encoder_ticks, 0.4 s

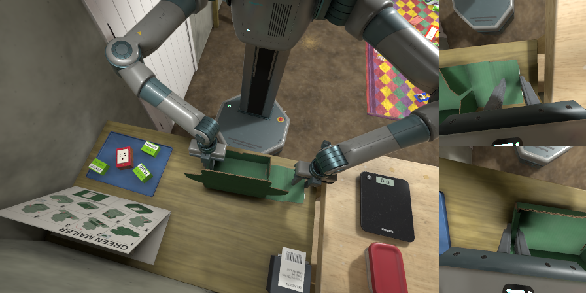R joints 86 22 -107 97 -104 69 -109, 628 -68 19, 15 2 -99, -13 99 0, 9. L joints 92 50 -115 105 -94 64 -117, 573 297 21, 1 -6 -100, -13 99 -6, 40. Torso joints 726. Base. Camera 897 99 896, -39 -16 -91, -32 95 -3
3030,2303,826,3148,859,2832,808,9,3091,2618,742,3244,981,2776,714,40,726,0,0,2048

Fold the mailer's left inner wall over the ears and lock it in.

3021,2302,828,3143,855,2831,807,7,3123,2611,748,3258,1009,2795,724,40,727,0,0,2048
